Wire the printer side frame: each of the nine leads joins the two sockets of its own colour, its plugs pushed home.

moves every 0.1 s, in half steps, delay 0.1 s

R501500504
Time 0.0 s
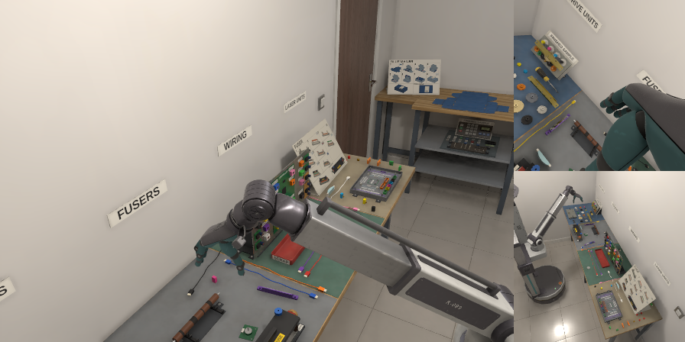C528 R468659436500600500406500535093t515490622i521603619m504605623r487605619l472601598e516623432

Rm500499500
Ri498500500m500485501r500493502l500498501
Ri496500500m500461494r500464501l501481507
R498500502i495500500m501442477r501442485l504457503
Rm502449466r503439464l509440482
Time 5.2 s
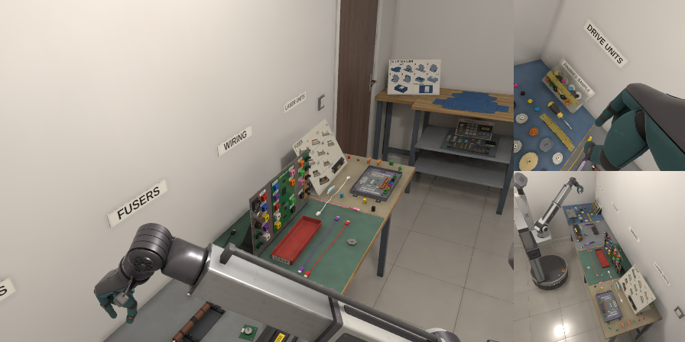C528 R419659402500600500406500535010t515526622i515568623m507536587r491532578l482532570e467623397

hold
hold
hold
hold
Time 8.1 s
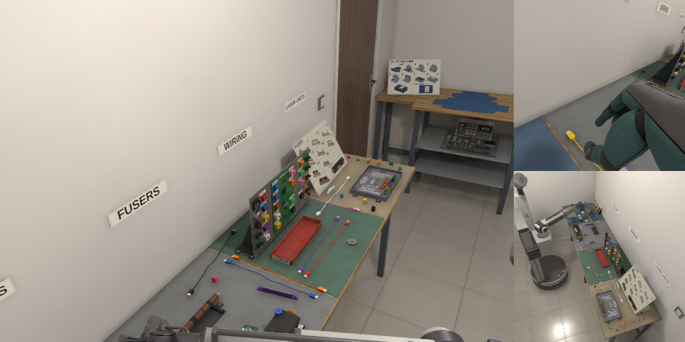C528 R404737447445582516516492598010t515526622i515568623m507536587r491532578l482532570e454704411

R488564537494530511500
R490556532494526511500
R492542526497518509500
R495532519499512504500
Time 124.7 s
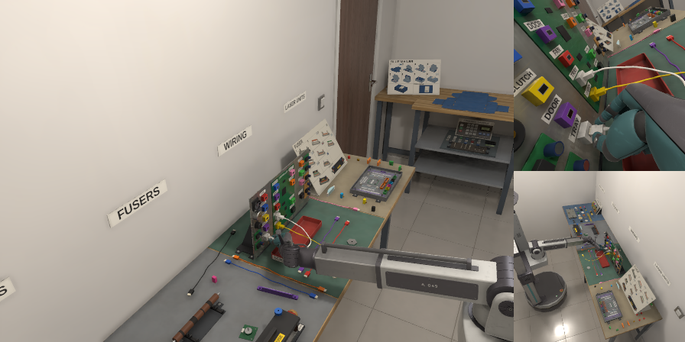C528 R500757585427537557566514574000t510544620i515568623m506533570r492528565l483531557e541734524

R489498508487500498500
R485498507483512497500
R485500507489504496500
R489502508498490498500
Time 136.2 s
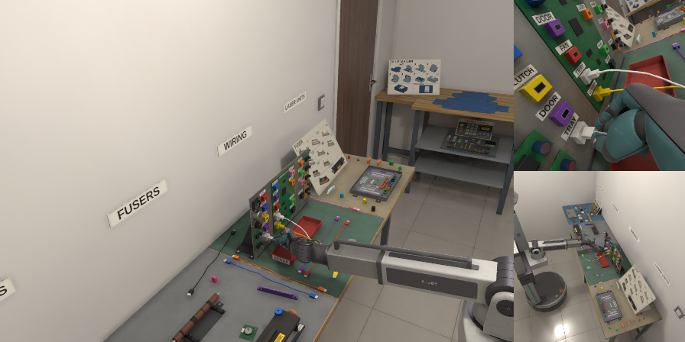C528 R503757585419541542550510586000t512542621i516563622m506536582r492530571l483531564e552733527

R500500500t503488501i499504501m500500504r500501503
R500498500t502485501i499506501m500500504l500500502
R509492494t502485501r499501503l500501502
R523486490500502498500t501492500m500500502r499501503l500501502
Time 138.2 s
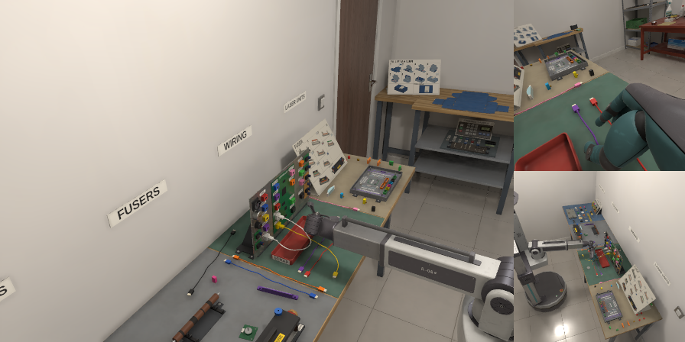C528 R562754606488568572599505512011t515526622i515569623m506536587r491531579l482532570e560720548

R536498552489534496500
R536498552489534496500
R534500553489534496500
R531500549489532496500
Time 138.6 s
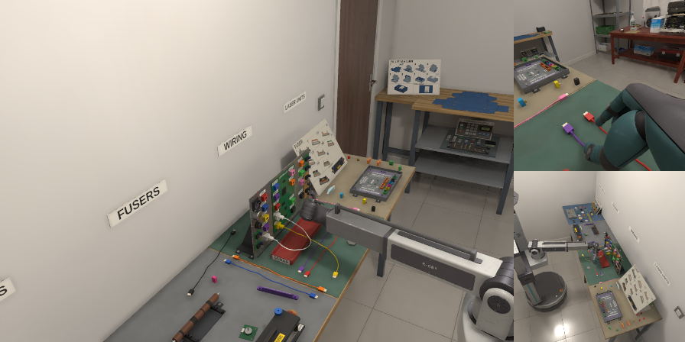C528 R571754617507574567599502486011t515526622i515569623m506536587r491531579l482532570e557718568

R523500538491524497500
R514498524496514499500
R506500511498506498500
hold
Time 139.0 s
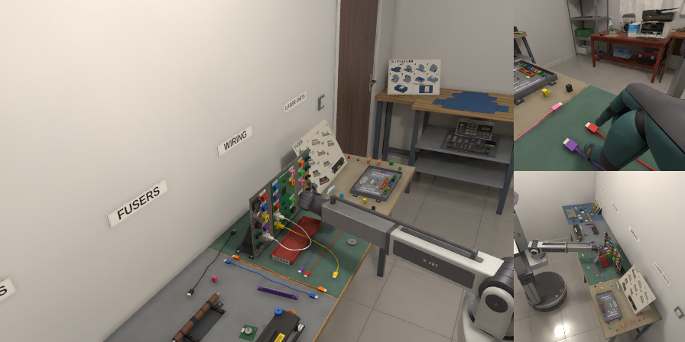C528 R575754623516577562597500474011t515526622i515569623m506536587r491531579l482532570e556717578

hold
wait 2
R502510512500504500500
R505522526500508500500
R505534540500512500500
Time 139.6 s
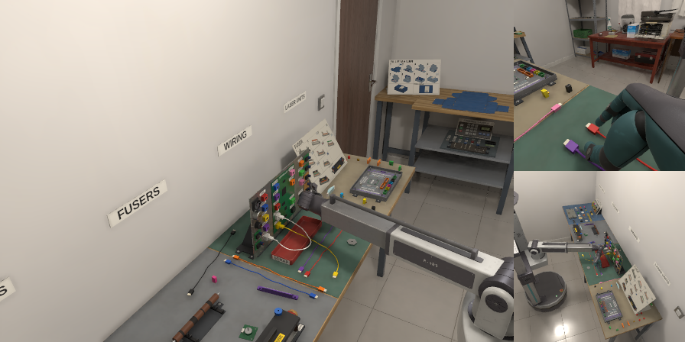C528 R575755623517577562596500473011t515526622i515569623m506536587r491531579l482532570e556718580

R506542546500516500500
R506546544500514500500
R504544534500510500500
R504540520500506500500
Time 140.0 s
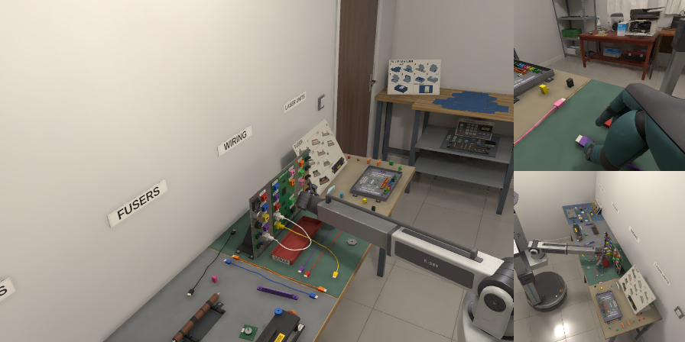C528 R577764632524577560593500463011t515526622i515569623m506536587r491531579l482532570e555726592

R501536506
R498526500
R498514498
R500512500
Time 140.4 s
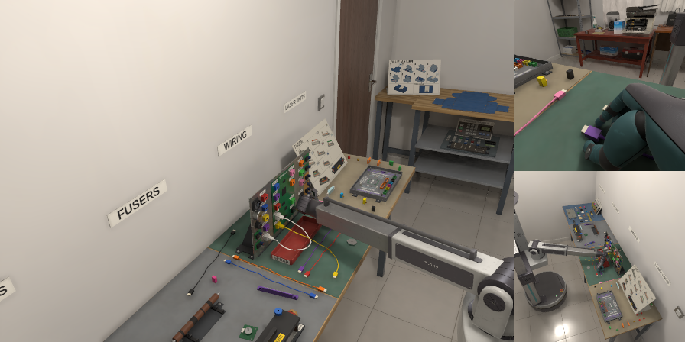C528 R577771635525577559592500461010t517527622i515569623m506536587r491531579l482532570e554732595

R500512502
Rt496500500
Rt495500500
hold
R499510504t494500500
R497510507t495501500i499497500
Rt497504500i500494499
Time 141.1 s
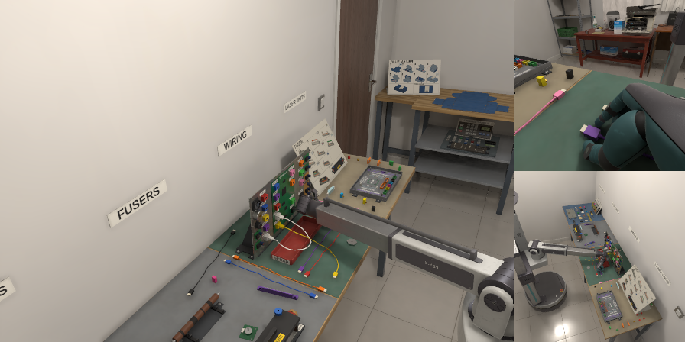C528 R577771635525576559592500461010t518527622i516568623m506536587r491531579l482532570e554732595

R499510504
Rt498504500
Rt498504500i500498500
hold
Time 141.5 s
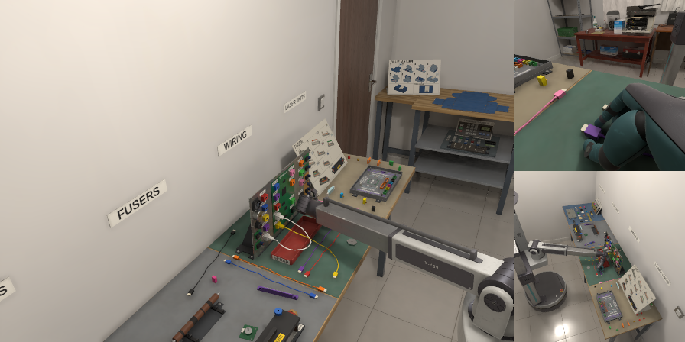C528 R577771635525576559592500461007t518528622i516565622m506536587r491531579l482532570e554732595

Rt497504500
Rt497505500i500496499
Ri500495499
Rt497505500i500497500
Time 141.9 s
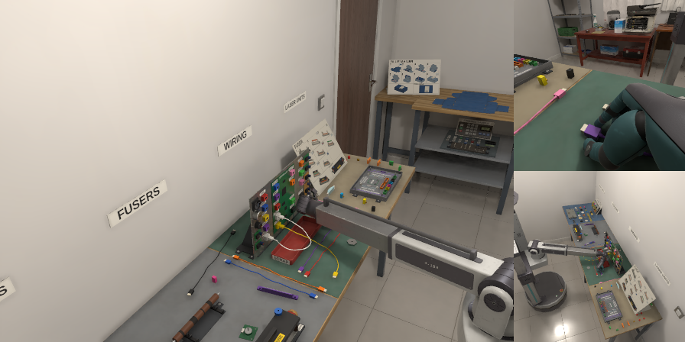C528 R576771635525576560592501461005t518529622i516563622m506536587r491531579l482532570e554732595

Rt497506499i500502500
Ri500502500
Rt497507499i500498499
Ri500499500
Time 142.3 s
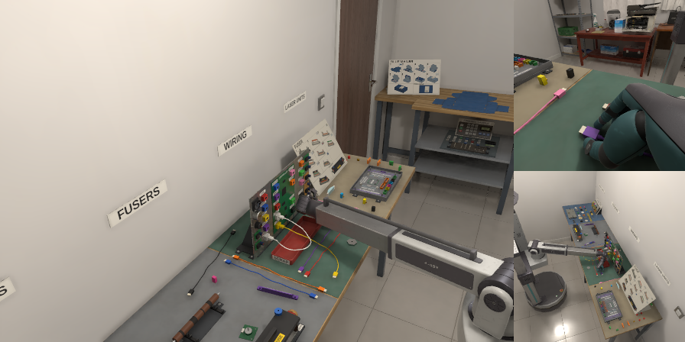C528 R576771635524576560592501461004t518530623i516563622m506536587r491531579l482532570e554732595

Ri500503501
Rt497507499
Ri500499500
Rt497508499i500496499
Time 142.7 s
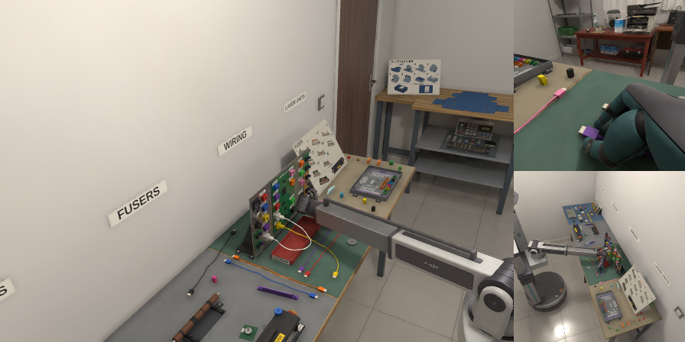C528 R576771635524576560592501461004t518531623i516564623m506536587r491531579l482532570e554732595

Ri500495499
Rt496508499
Rt496505498i500501500m500500499r500500499
Rt497510496i501494499m500499497r500499497l501500498
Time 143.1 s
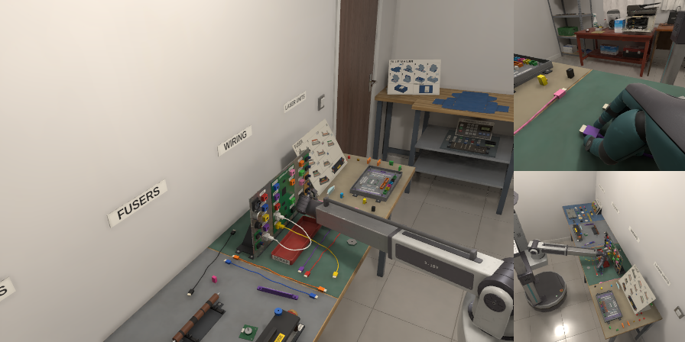C528 R577771635525576560592501461000t519534623i516562622m506536587r491531579l482532570e554732595

Rt498515493i502487497m500498496r500499496l501499496
Rt498517493i502486496m500498496r500499496l502499496
Rt498519493i503484495m500498496r500499496l502499496
Rm500498496r500499496l501500496
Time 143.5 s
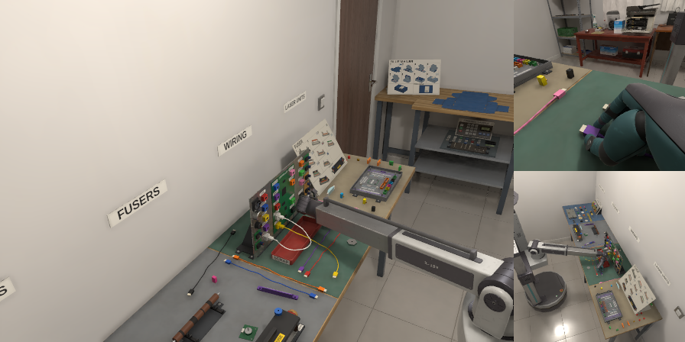C528 R577771635525577559592500461000t519535622i516561622m506534583r491530575l483531566e554732595

R501506504i502485496m501499496r500499496l501499496
R501492504m501499496r500499496l501499496
R500474502t498517494m500499496r500499496l501500496
R498454500500496500500t499515495i502487497m500499496r500499496l500500497
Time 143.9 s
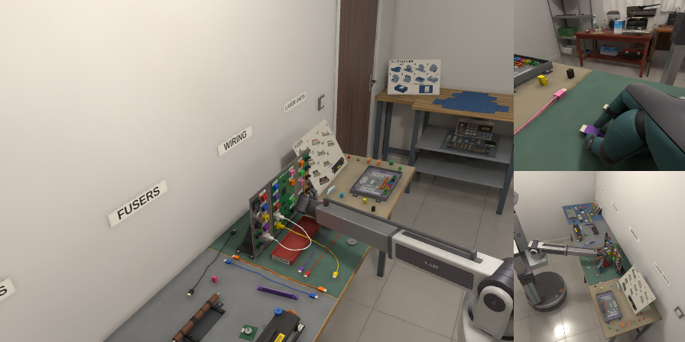C528 R577770635525577559592500461000t517536622i516561622m507533578r492529571l484530561e554730595

R493440497500494500500t500511496i501492498m500499496r500499496
R491434497500490500500t501510497i501494499m500500497r500500496l500501499
R491430497500488500500m500500498
R491428497502486500500m500501498l500501501
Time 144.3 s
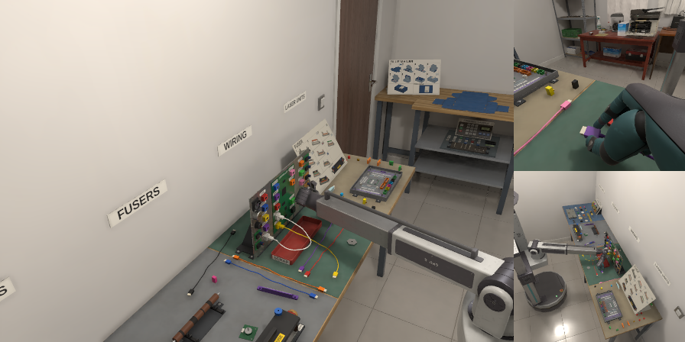C528 R576757635521577560594500466000t516535623i516561622m507532573r492528567l483531558e555718593

R489426496502484500500m500501499r500501498
R487426496500484498500
R487426498500486498500
R489426498500486500500
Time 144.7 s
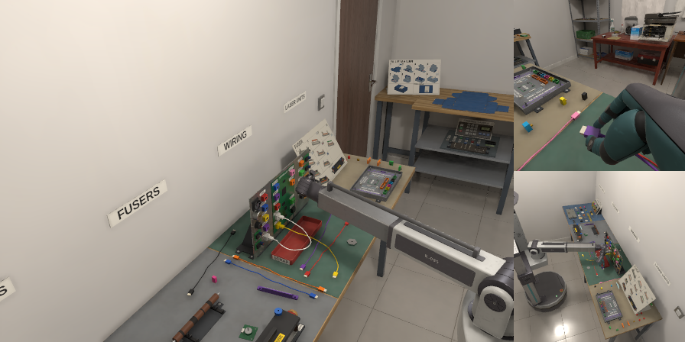C528 R573740634515577562597500477000t516535623i516561622m507533572r492529566l483531558e555704588

R489426498502484500500t502510497
R489426496502484500500
R487426496500484500500
R487426498500484500500
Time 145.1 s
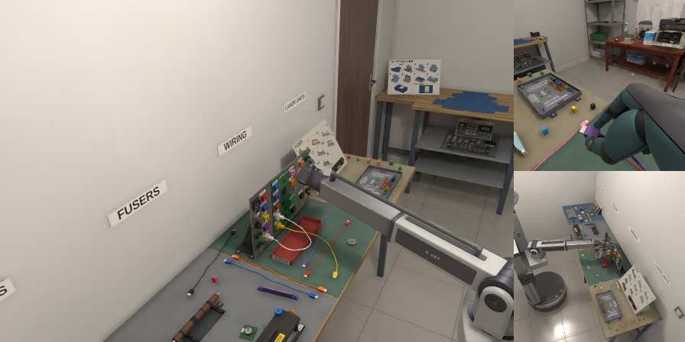C528 R571724634507577564599500489000t517535623i516561622m507533572r492529566l483531558e556689584

R489426498500486500500
R489426498502486500500
R487426498502484500500
R489430498500486500500
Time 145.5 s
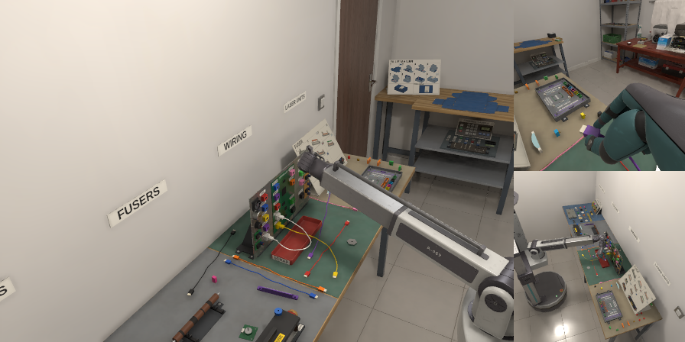C528 R568708633500577564600500500000t517535623i516561622m507533572r492529566l483531558e557675580

R491432497500488500500
R492440499502490500500
R494450499502492500500
R496458499
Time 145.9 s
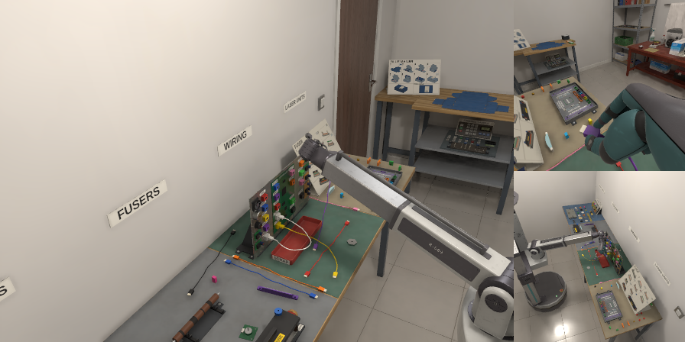C528 R566694633494577564600500509000t517535623i516561622m507533572r492529566l483531558e558664578

R498464500500498500500
R498470500500498500500
R498476500
R498478500
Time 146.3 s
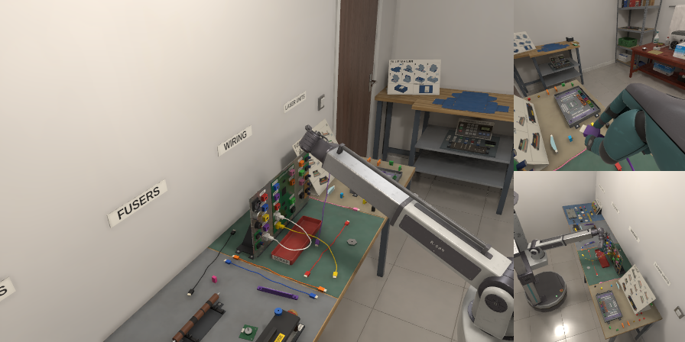C528 R566687633493577564599500511000t517535623i516561622m507533572r492529566l483531558e558659578

R500478500
R500478500
R498478500
R498478500
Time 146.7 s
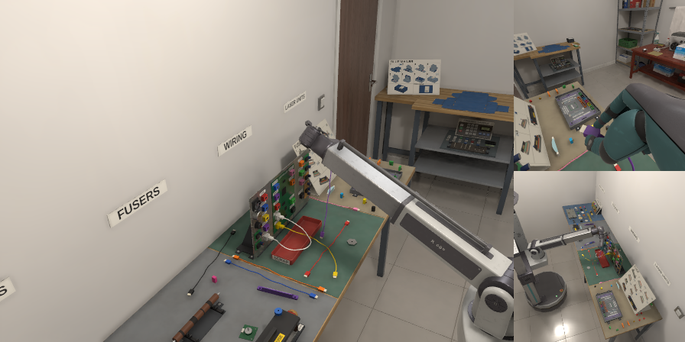C528 R566681633493577564599500511000t517535623i516561622m507533572r492529566l483531558e558654578

R498478500
R500478500
R500476500
R498474500
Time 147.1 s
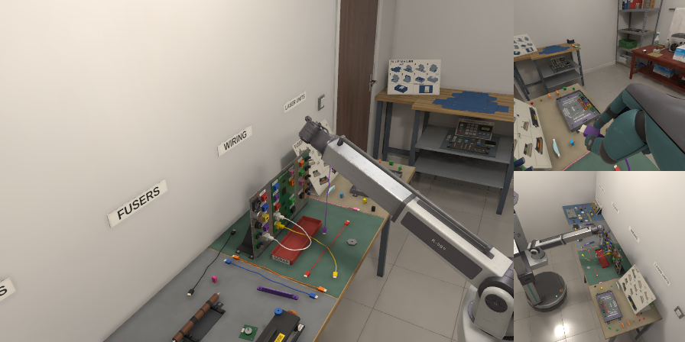C528 R566677633493577564599500511000t517535623i516561622m507533572r492529566l483531558e558649578

R498470500
R499460496
R501452484500496500500
R502462453500490500500
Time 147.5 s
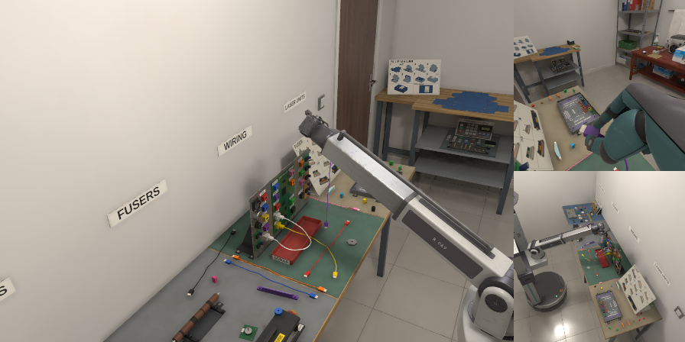C528 R566670632493577564599500511000t517535623i516561622m507533572r492529566l483531558e558644578

R504480420500484500500
R505492402500480500500
R506500397500478500500t503512496i501492498r500500498
R506500399500478500500t503513495i501490498m500500499r500500497l501500500
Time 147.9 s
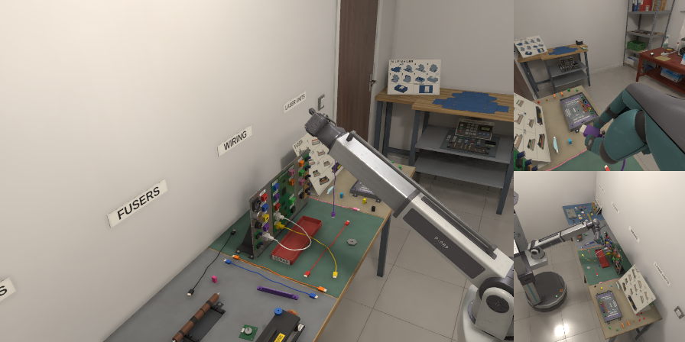C528 R566665615484576562597500524000t518535623i516561622m507533572r492529566l483531558e565640556

R507502405500480498500t502514495i501488497m500500498
R505502414500482498500t501515494i502485496
R503504424498484500500t500516493i502484495
R502512441498488500500t500517493i502483495
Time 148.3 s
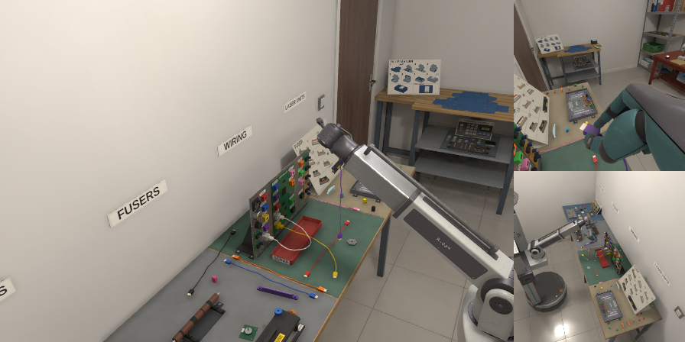C528 R568665594476576560593500538000t520536623i516562622m507533571r492529565l483531557e573642536

R500522457500492500500i503483495
R500530478500496500500t500514495i502486497l500499500
R499530492t499509497i501491498
R498522500t499507498i501492498l500500501
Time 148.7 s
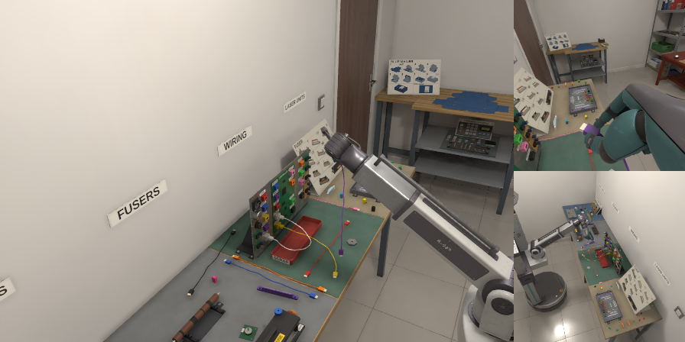C528 R568669586472576559590500543000t520537622i516562622m507533570r492529565l483531557e575646530

R498514502m500500501
R498508502l501500502
Rt500509497m500500502r500501500
hold
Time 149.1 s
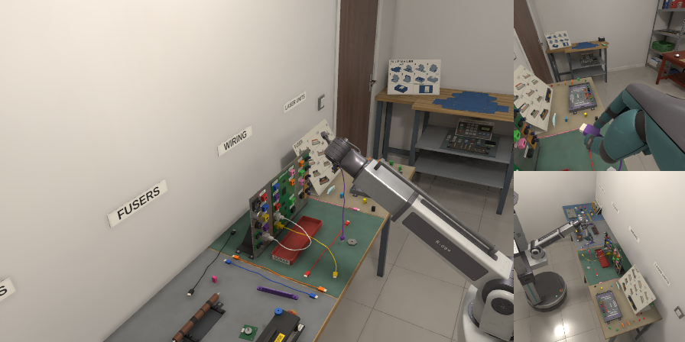C528 R568673586472576558590500543000t519535623i516562622m507533571r492529564l483531557e576649530

hold
hold
hold
hold
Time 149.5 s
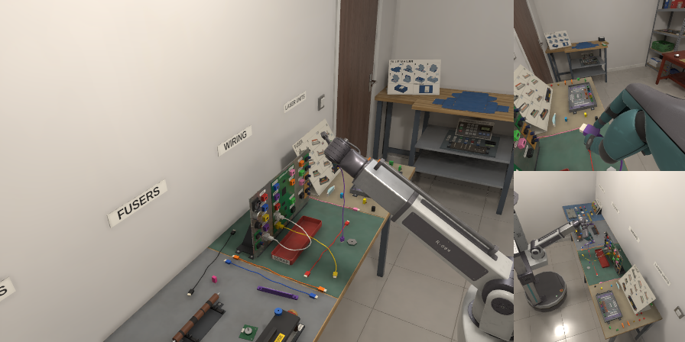C528 R568673586472576558590500543000t519535623i516562622m507533572r492530565l483531558e576649530

hold
hold
hold
hold
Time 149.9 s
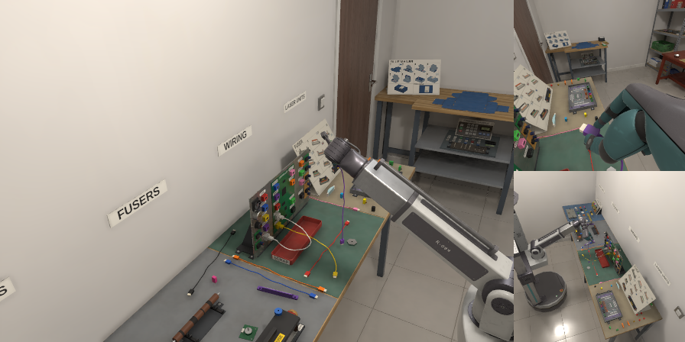C528 R568673586472576558590500543000t519535623i516562622m507533572r492530565l483531558e576649530

hold
hold
hold
hold
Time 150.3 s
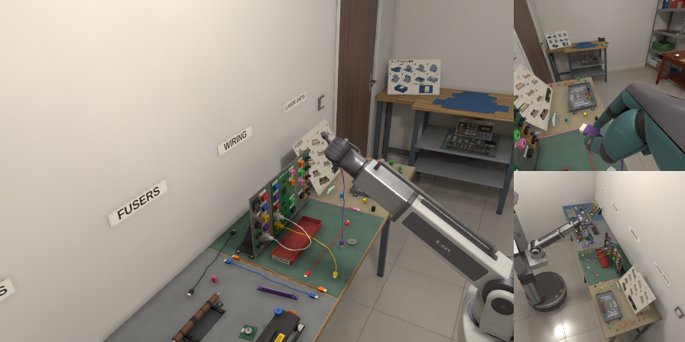C528 R568673586472576558590500543000t519535623i516562622m507533572r492530565l483531558e576649530

hold
hold
hold
hold
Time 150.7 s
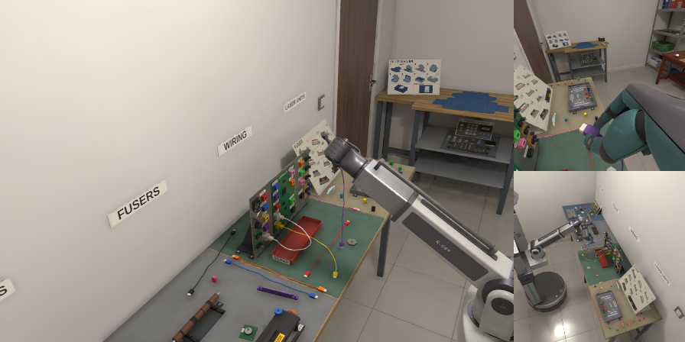C528 R568673586472576558590500543000t519535623i516562622m507533572r492530565l483531558e576649530

hold
hold
hold
hold
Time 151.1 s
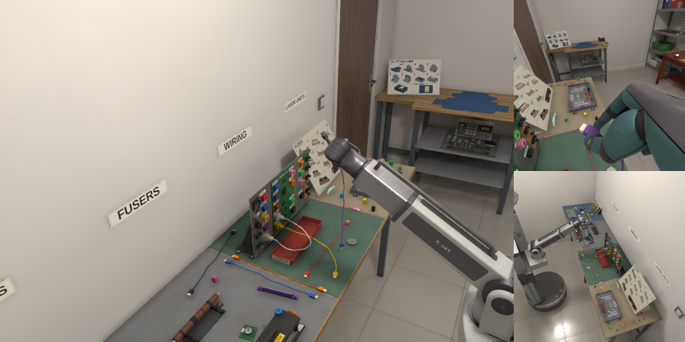C528 R568673586472576558590500543000t519535623i516562622m507533572r492530565l483531558e576649530

hold
hold
hold
hold
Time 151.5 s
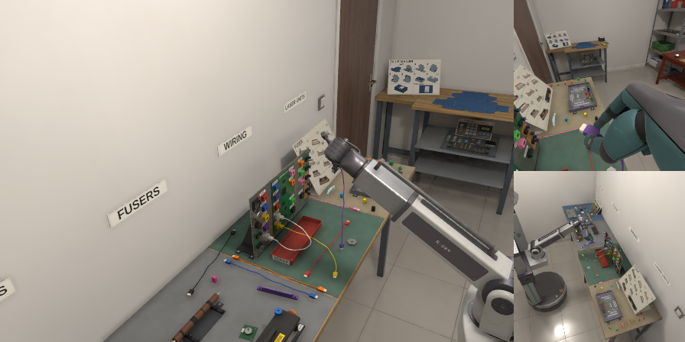C528 R568673586472576558590500543000t519535623i516562622m507533572r492530565l483531558e576649530

hold
hold
hold
hold
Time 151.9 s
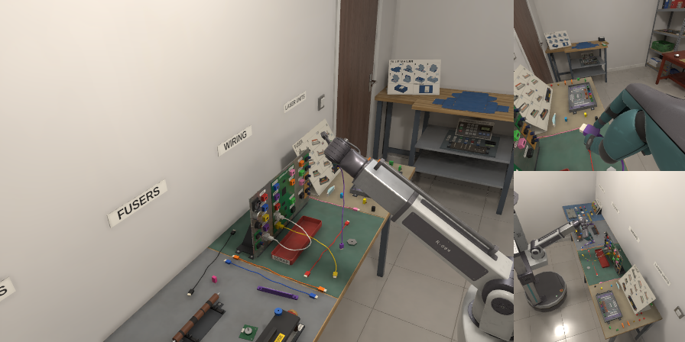C528 R568673586472576558590500543000t519535623i516562622m507533572r492530565l483531558e576649530

hold
hold
hold
hold
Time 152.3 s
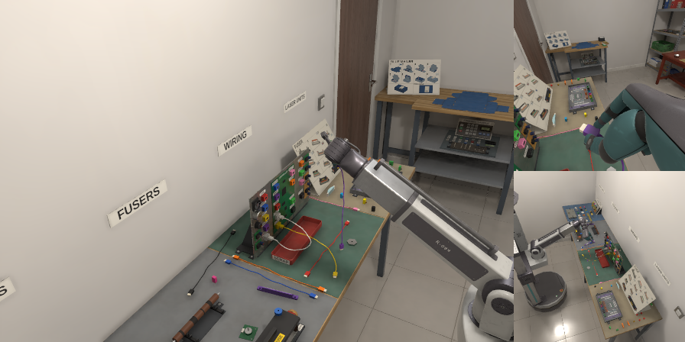C528 R568673586472576558590500543000t519535623i516562622m507533572r492530565l483531558e576649530

hold
hold
R499506506
R501514514t499510496i501491498r499500498
